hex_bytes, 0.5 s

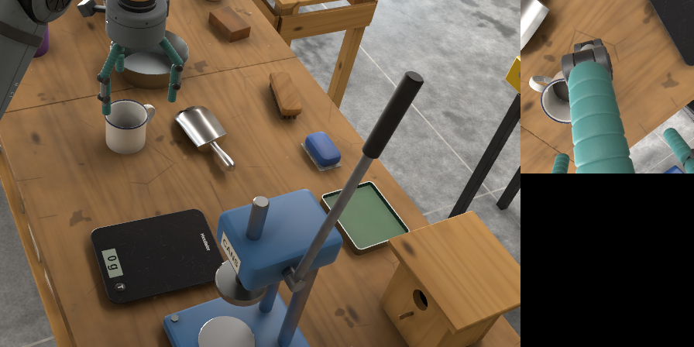R -100 859 988, 0 100 -1, 45 -1 -89, 128. Camera 1055, 12 72 69, 99 -16 0

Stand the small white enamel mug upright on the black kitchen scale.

8B14AFB827F18077EC000
